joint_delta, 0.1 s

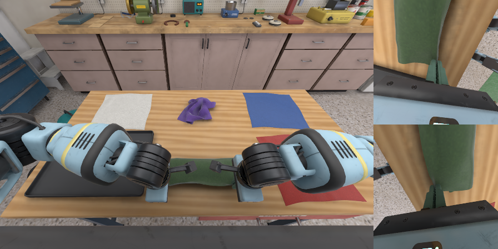R joints 94 44 -93 139 61 -92 6, 327 -157 888, 16 -2 -99, 99 -1 16, 3. L joints 97 27 -96 132 63 -92 15, 326 72 887, 16 0 -99, -99 1 -16, 3. Torso joints 449. Base. Head 0 49. Camera 167 0 1360, 66 0 -75, 0 -100 0

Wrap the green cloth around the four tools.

R494499497495497503500503 L496499496495497505493503 B500500500
